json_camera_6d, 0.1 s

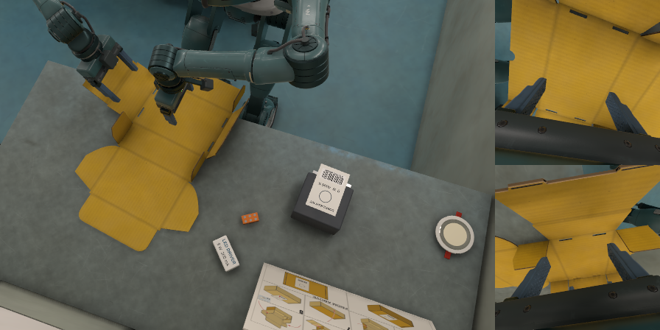R -326 -217 1116, 39 45 80, 38 -87 30, 90. L -173 -159 1105, 1 28 96, -38 89 -26, 94. Base. Camera 1080, 0 -32 -95
{"right": {"position": [-0.326, -0.217, 1.116], "rotation": [-0.837, -0.187, 0.515, 0.381, -0.874, 0.302], "gripper": 0.090}, "left": {"position": [-0.173, -0.159, 1.105], "rotation": [0.925, 0.361, -0.119, -0.380, 0.888, -0.258], "gripper": 0.094}, "base": [0.000, 0.000, 0.000]}

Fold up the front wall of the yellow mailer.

{"right": {"position": [-0.319, -0.225, 1.118], "rotation": [-0.841, -0.203, 0.501, 0.389, -0.871, 0.300], "gripper": 0.090}, "left": {"position": [-0.170, -0.157, 1.104], "rotation": [0.925, 0.362, -0.119, -0.381, 0.888, -0.257], "gripper": 0.095}, "base": [0.000, 0.000, 0.000]}
